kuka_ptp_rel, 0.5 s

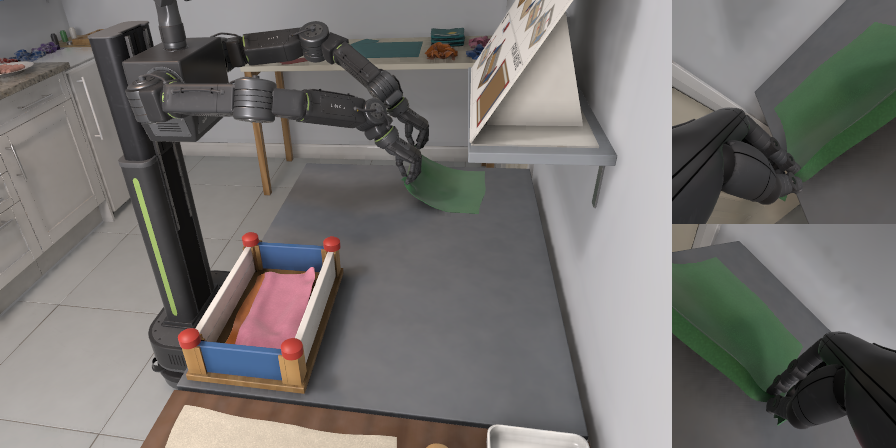R joints 97 17 -118 63 75 -45 60, 697 -99 77, 0 0 -100, 100 1 0, 0, tips 13 33 104, 19 43 106, 2 40 105, -10 38 102, -23 40 92. L joints 97 16 -119 62 76 -45 60, 701 96 77, 0 0 -100, -100 0 0, 0, tips 12 -31 105, 18 -42 105, 2 -42 106, -11 -39 103, -23 -39 92. Torso joints 644. Base. Camera 825 -1351 713, -22 82 -52, 97 22 -7

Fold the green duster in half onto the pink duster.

R: PTP_REL {A1 1.05, A2 0.77, A3 0.18, A4 1.78, A5 -0.18, A6 -0.80, A7 0.61}
L: PTP_REL {A1 0.99, A2 0.71, A3 0.30, A4 1.69, A5 -0.25, A6 -0.86, A7 0.59}
